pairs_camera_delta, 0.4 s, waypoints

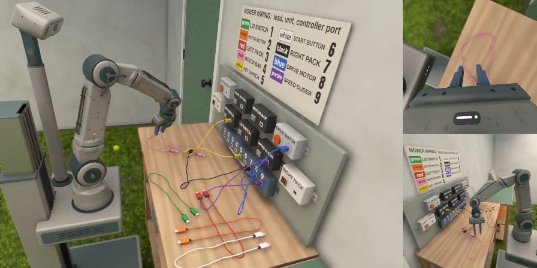R -212 -13 1321, -36 65 67, 69 -31 66, 30. Base. Camera 1562, 7 -87 -48

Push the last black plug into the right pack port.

position x=+84 y=+14 z=-23 rotation rx=+6.7 ry=+24.8 rz=+20.1 | base forward=+0 left=+0 turn_left=+0.0
